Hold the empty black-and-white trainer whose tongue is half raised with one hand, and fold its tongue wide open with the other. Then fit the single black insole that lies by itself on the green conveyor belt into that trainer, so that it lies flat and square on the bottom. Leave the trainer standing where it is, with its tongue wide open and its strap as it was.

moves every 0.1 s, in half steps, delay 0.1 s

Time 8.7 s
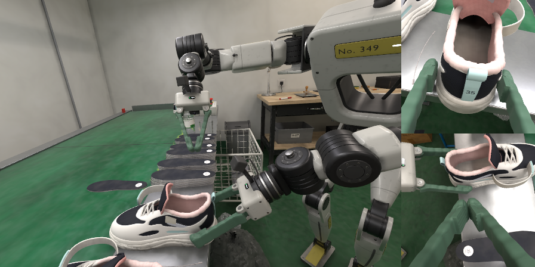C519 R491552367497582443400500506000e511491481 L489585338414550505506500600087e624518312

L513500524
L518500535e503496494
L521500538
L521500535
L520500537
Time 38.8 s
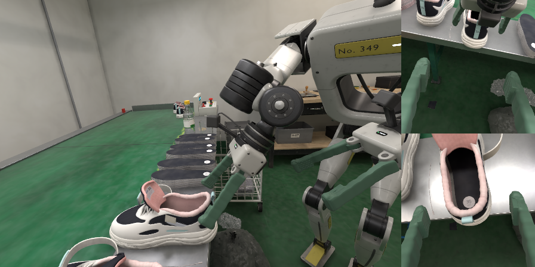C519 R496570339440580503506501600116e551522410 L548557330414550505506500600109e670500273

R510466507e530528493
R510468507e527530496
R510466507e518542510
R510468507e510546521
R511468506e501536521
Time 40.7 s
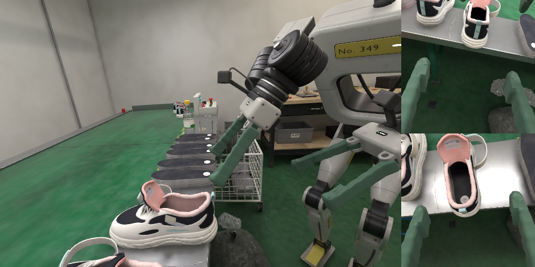C519 R502550342440580504506500600116e553536417 L548557330414550505506500600109e670500273

done
